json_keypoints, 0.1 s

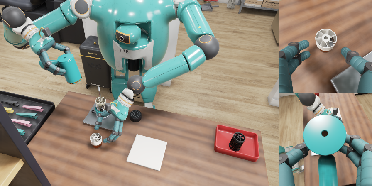R 418 -245 279, 31 70 -65, 91 -40 0, 49, tips 0 -34 145, 12 34 146, -12 31 146. L 555 -122 53, 45 -57 -69, -79 -62 0, 61, tips 0 39 145, 12 -39 147, -12 -38 146. Base. Camera 1079 7 763, -73 2 -69, 2 100 1
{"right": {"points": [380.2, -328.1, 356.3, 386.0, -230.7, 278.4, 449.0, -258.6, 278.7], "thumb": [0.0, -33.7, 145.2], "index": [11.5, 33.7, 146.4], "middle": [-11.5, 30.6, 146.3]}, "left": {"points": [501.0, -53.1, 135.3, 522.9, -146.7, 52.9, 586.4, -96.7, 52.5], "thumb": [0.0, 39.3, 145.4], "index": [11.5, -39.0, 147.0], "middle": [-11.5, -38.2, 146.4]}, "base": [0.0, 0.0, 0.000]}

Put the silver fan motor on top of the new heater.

{"right": {"points": [380.0, -328.0, 356.8, 392.4, -233.6, 278.9, 442.2, -255.6, 279.1], "thumb": [0.0, -9.3, 137.5], "index": [11.5, 11.9, 140.6], "middle": [-11.5, 12.7, 141.4]}, "left": {"points": [510.5, -65.4, 119.2, 536.2, -156.1, 36.8, 592.5, -111.7, 36.6], "thumb": [0.0, 34.3, 145.4], "index": [11.5, -34.9, 147.0], "middle": [-11.5, -33.3, 146.4]}}
